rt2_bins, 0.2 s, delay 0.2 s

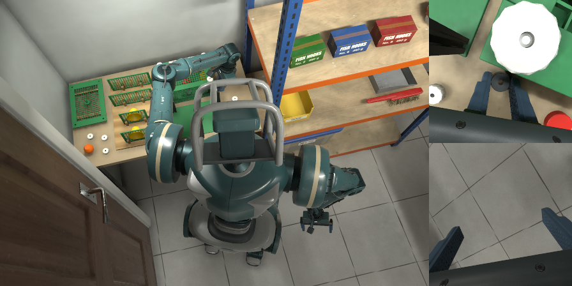R 56 -375 435, -29 -25 -92, -7 97 -24, 110. L 518 152 817, -14 22 -97, 83 56 0, 25. Base. Camera -313 -57 2205, 37 12 -92, 19 -98 -5

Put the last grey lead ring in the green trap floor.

0 128 128 128 128 128 128 0 128 128 145 128 128 128 220 128 128 128
